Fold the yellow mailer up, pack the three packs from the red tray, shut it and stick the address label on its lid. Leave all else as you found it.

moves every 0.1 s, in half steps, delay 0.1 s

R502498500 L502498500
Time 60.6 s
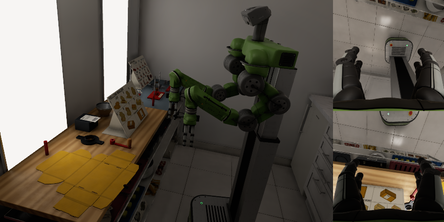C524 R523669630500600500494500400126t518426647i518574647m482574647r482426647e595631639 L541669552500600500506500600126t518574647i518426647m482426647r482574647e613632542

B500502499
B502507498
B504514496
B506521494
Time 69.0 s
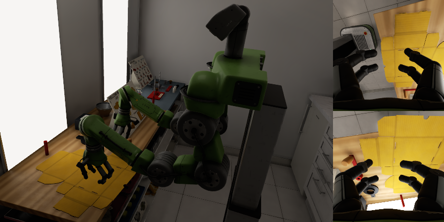C524 R449673543489599495466491406052t518461641i518529631m482529631r482471631e526634526 L437674462504600508407501536051t518539641i518472631m482471631r482528631e503633432

R466504517496500499500t500510492i500496500m500496500r500504500 L447504523502434493500t500490492i500504500m500504500r500496500
R466504517496500499500t500508496 L445504524504434492500t500491495
R466506517496502499500t500506499 L442504523503434490500t500494499m500501500
R466504519496502499500t500499501i500499499m500499499r500501499 L440502524501434491500t500500502m500501500
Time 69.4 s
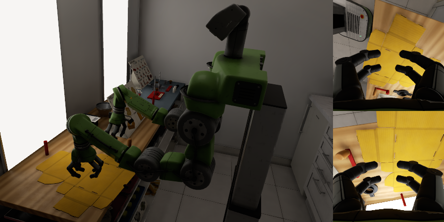C524 R442674546490599492466489407036t518472631i518524631m482524631r482476631e520632529 L427675467506599511400506495035t518528631i518477631m482476631r482523631e494633435

R466504519t500503500i500499500m500499500r500501500 L440502524500434494500t500497500
R468502518496500501500t500503499 L439502524500434494500
R468504516496500499500 L438502522502432493500
R468504518496500499500 L435504521502432493500
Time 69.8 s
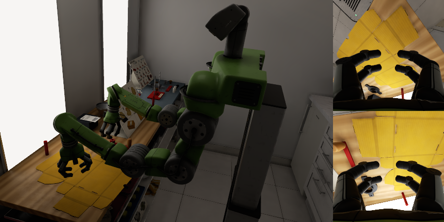C524 R434676550491599488465486407030t518476631i518523631m482523631r482477631e510628533 L412676473507599514417514446031t518524631i518477631m482477631r482523631e477632440

R466504519496500499500 L435504519499432492500
R466504517495502498500 L433504520497434492500
R468502516495502498500 L437504519497438492500
R483500511497500499500 L461502510499460496500
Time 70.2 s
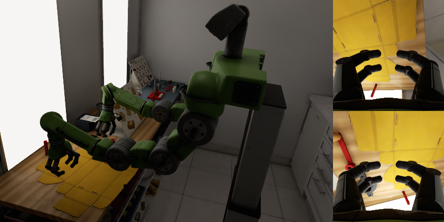C524 R426677554494599484464483408029t518477630i518523631m482523631r482477631e502623538 L398677477507599516453517414030t518523631i518477631m482477631r482523631e465626444

R497498503 L488498502500484500500
hold
L506496498
L504498499501500502500
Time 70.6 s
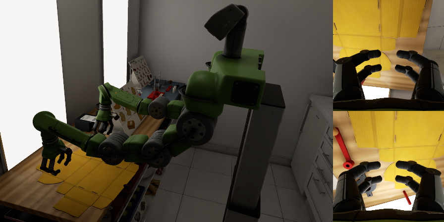C524 R424677555494598484464483408029t518477630i518523631m482523631r482477631e501622538 L394677478507598516464517408030t518523631i518477631m482477631r482523631e464625444

L502500499
hold
hold
hold
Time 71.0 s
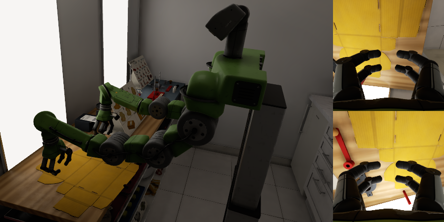C524 R425677555494598484464483408029t518477630i518523631m482523631r482477631e501622538 L394677478506598516464517408030t518523631i518477631m482477631r482523631e464625444

hold
L506498498
R504506499 L504508499
R504522499e496524501 L502524499e496516501
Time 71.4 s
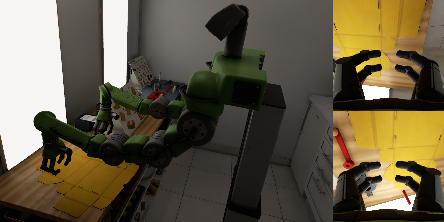C524 R425677555494598484464483408029t518477630i518523631m482523631r482477631e501622538 L394677478506598516464517408030t518523631i518477631m482477631r482523631e464625444

R502540499e496542501 L502540499e496536501
R502554499e496552501 L502552499e496550501
R502556499e496550501 L502556499e496550501
R504554499e496550501 L504552499e496546501
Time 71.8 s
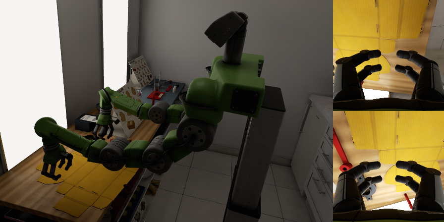C524 R425685555494598484464483408029t518477630i518523631m482523631r482477631e501629538 L394685478506598516464517408030t518523631i518477631m482477631r482523631e464632444

R504546499e496546501 L504544499e496544501
R504540499e496542501 L504540499e496542501
R504534499e494538502 L504534499e496538501
R502518499e494526502 L504520499e496524501
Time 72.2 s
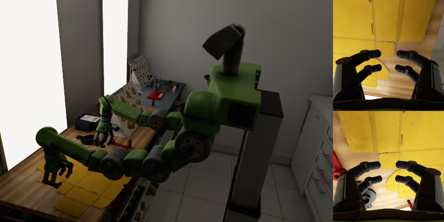C524 R425696554494598484464483408029t518477630i518523631m482523631r482477631e502640538 L394696478506598516464518408030t518523631i518477631m482477631r482523631e464642444

Le494508502
hold
hold
L504498499
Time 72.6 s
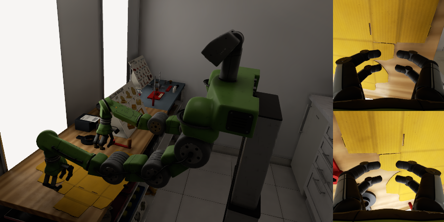C524 R425698555494598484464483408029t518477630i518523631m482523631r482477631e501643538 L394698478506598516464517408030t518523631i518477631m482477631r482523631e464646444

hold
R501528504 L501524502
R499570509500502500500 L498566507
R501580508 L499578509
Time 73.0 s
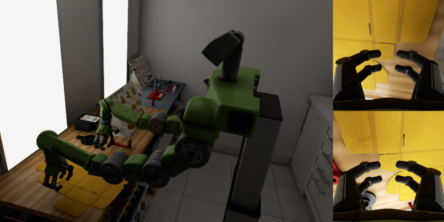C524 R425702555494598484464483408029t518477630i518523631m482523631r482477631e501645539 L394702478506598516464517408030t518523631i518477631m482477631r482523631e464647444

R499552504 L500552506
R501522497 L502520506
R502506493 L508506504
R502500489 L508500505
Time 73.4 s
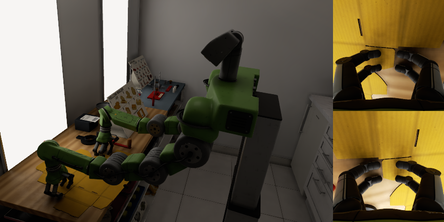C524 R424712556494598484463483409029t518477630i518523631m482523631r482477631e501647539 L394711480507598516464517408030t518523631i518477631m482477631r482523631e463648445

R500498489 L507498508
R499498492 L505498507
R497498492 L504498505
R499490492r500501499 L506490506t500498499
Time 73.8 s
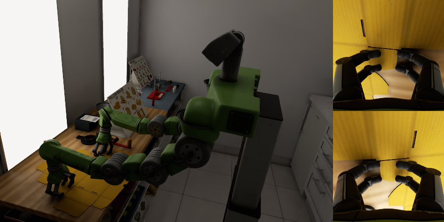C524 R424712554494599484463483409031t518476631i518523631m482523631r482476631e501647538 L394711481506599516464517408032t518525631i518477631m482477631r482524631e464648446

R498478490 L507476508t500497499r500498499
R499464485 L509464512
R497454480t500504499 L512454517t500495498
R494452472t500506499r500504498 L516452526t500494498r500496498
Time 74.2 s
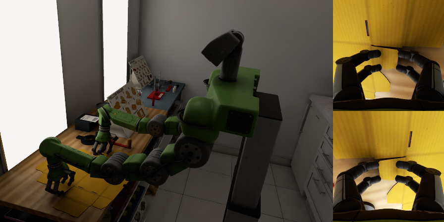C524 R423707553493599484463483409033t518473631i518523631m482523631r482474631e500646537 L395707482506599516464517408033t518526632i518477631m482477631r482526632e464647446

R490456465r500505498 L519456534r500495498
R488464460t500506499 L519466540
R486466461t500500499r500501501 L516466539t500501500r500499500
R486474456t500498500r500499501 L519474540r500501501
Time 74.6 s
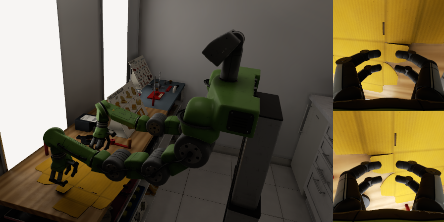C524 R420698547493599484463483409027t518479630i518523631m482523631r482478630e498643534 L398698489506598516464517408027t518521630i518477631m482477631r482521630e465645450

R486480454 L522480543t500502501
R488496462 L520496537
R491518469 L515516529
R492532473496500501500 L513530525504500499500r500501500
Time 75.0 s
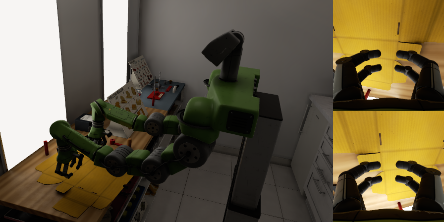C524 R417696539494599484463483409029t518477630i518523631m482523631r482477631e497642531 L401696497506598516464517408029t518523631i518477631m482477631r482522631e466644453

R489534470492500503500 L515534529506500498500
R492532471491500503500 L514534527509500497500
R496534476489500506500 L512534521513500495500
R498530484489500506500 L509530514511500496500
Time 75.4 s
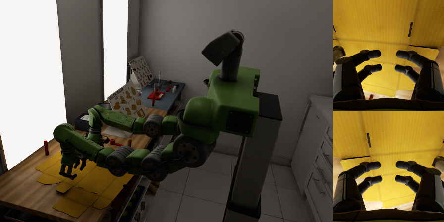C524 R415704532493598479464478409029t518477630i518523631m482523631r482477631e496645529 L403704503509598520464522409030t518523631i518477631m482477631r482523631e467646455

R500528489491500505500 L506526506508500499500
R501520496 L503520503506500500500
R501516497 L504516501
L503506501
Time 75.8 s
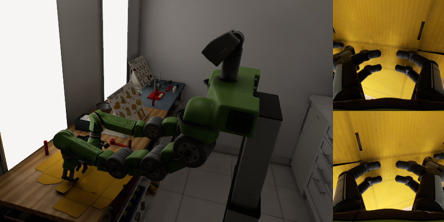C524 R414709530490596475464473411029t518477630i518523631m482523631r482477631e496647530 L404709505510596525465527411030t518523631i518477631m482477631r482523631e467648454

L504504499
R506484504504500499500 L502484493496500501500
R509462512508500497500 L499460485491500503500
R513440525511500496500 L492440473488500507500
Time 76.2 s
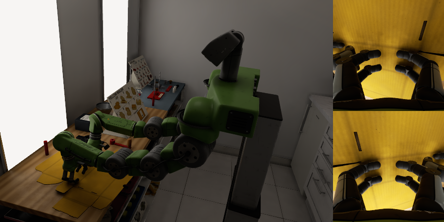C524 R414708531491597476464474410029t518477630i518523631m482523631r482477631e496646530 L404708504510596524465526410030t518523631i518477631m482477631r482523631e467647454

R521428539513500495500 L487430458485500505500
R542428540511500494500 L502428442489500504500
R568434531 L529432432
R593458515 L558458426
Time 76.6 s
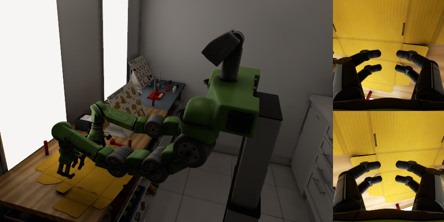C524 R418696538492598483464481409029t518477630i518523631m482523631r482477631e498644531 L402696497506598517464518409030t518523631i518477631m482477631r482523631e467646453

R608484504 L577484423
R614506497 L585504423
R614512497 L585510423
R612514498 L584512425
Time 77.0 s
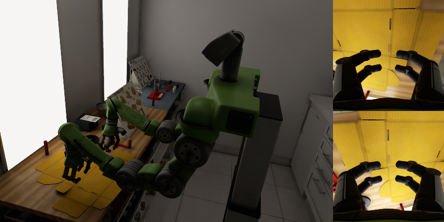C524 R441691540492598484463482409029t518477630i518523631m482523631r482477631e520653529 L418691480505598517464518409030t518523631i518477631m482477631r482523631e484657441

R613514495 L583514425
R611524494 L585524429
R607540489e599518473 L585540435
R581540488 L565540455
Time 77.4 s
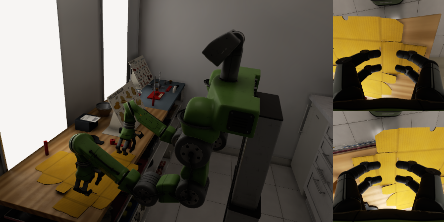C524 R464695539492598484464482409029t518477630i518523631m482523631r482477631e540659524 L435695465505598517464518409030t518523631i518477631m482477631r482523631e502663431

R540522492 L532522478
R508508499 L509508495
hold
hold
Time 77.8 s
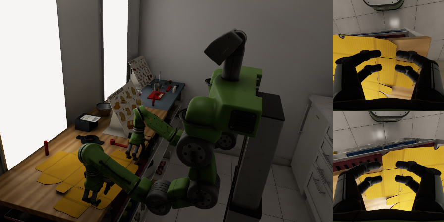C524 R471699537493598483463482409029t518477630i518523631m482523631r482477631e544660522 L441699461506598517464518408030t518523631i518477631m482477631r482523631e506665430

hold
hold
R506498498 L508496497
R504498499
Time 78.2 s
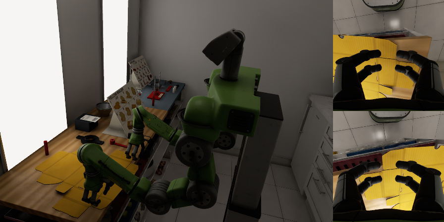C524 R471699537494598483463482409029t518477630i518523631m482523631r482477631e545660522 L441699461506598516464517408030t518523631i518477631m482477631r482523631e506664430

hold
hold
hold
R501536496e498498501 L501536496e504516499
